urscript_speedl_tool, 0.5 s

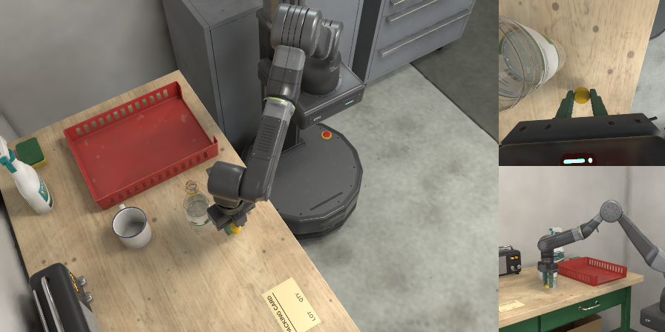R -92 1134 568, 0 100 0, 81 0 58, 31. Camera 2083, -4 83 55, 100 5 0

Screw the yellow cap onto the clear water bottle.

speedl(in_tool([0.004, -0.001, -0.251, 0.00, 0.00, -1.32]), a=5)
rq_move(207)
